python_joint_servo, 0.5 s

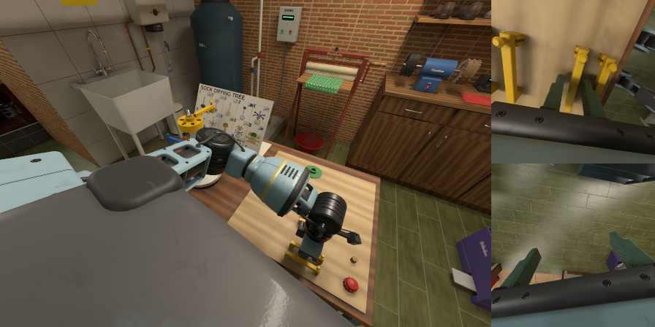R joints 114 74 -72 112 -76 114 -79, 367 -403 1197, 1 1 -100, 86 51 1, 110. L joints 85 20 -98 101 -110 79 2, 390 43 858, 0 -1 -100, -99 -15 0, 28. Torso joints 495. Base. Head 39 44. Camera 108 52 1424, 56 46 -69, 63 -78 0
right.servo_j([1.982, 1.294, -1.252, 1.949, -1.324, 1.996, -1.384])
right.gripper.move(0.110)
left.servo_j([1.478, 0.355, -1.712, 1.760, -1.916, 1.378, 0.035])
left.gripper.move(0.028)
torso.move(0.495)
base.move(0.000, 0.000, 0.000)
head.move(0.682, 0.761)

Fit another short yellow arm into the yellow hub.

left.servo_j([1.478, 0.355, -1.712, 1.759, -1.916, 1.377, 0.035])
left.gripper.move(0.000)
head.move(0.680, 0.760)
